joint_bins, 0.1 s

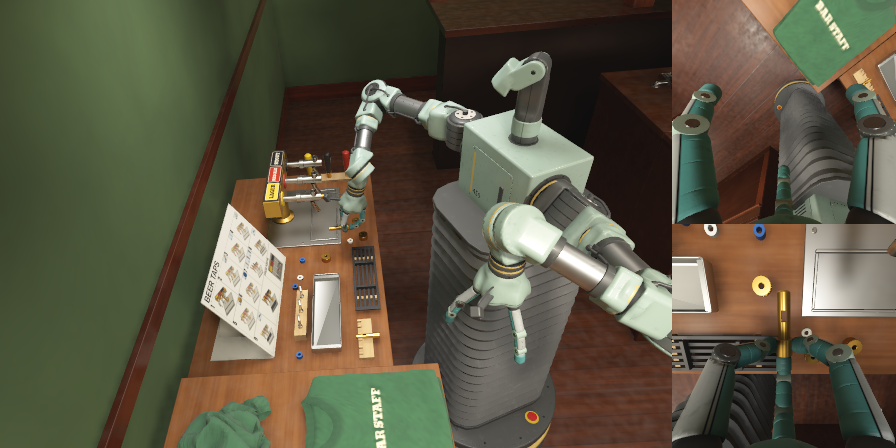R joints 88 76 -121 129 -147 74 3, 359 -389 116, 21 -7 -97, -75 -65 -11, 12, tips 0 -16 146, 14 9 146, -8 5 143. L joints 129 71 -96 121 -116 140 -33, 333 358 450, 0 0 -100, 84 -54 0, 142, tips 0 82 147, 71 -41 147, -71 -41 147. Torso joints 429. Base. Camera 758 808 1204, -22 -73 -65, -93 35 -8

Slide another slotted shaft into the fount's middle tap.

131 142 131 124 135 126 109 0 128 128 128 128 128 128 128 128 128 128 128 128 128 128 128 128 255 128 128 128 128 128 128 128 128 128 128 128 128 128
